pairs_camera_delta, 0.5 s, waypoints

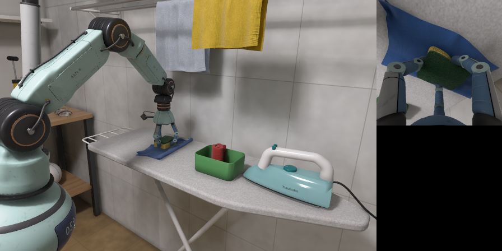R -109 74 1202, -2 96 28, 53 -23 82, 54, tips 0 -34 147, 31 18 147, -31 17 147. Camera 1329, 1 -96 -29

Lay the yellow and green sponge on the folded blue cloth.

position x=-1 y=+5 z=+1 rotation rx=+0.1 ry=+0.1 rz=-0.1 grip=-15 thumb thumb_x=+0 thumb_y=+6 thumb_z=-1 index index_x=-7 index_y=-4 index_z=-2 middle middle_x=+8 middle_y=-4 middle_z=-2
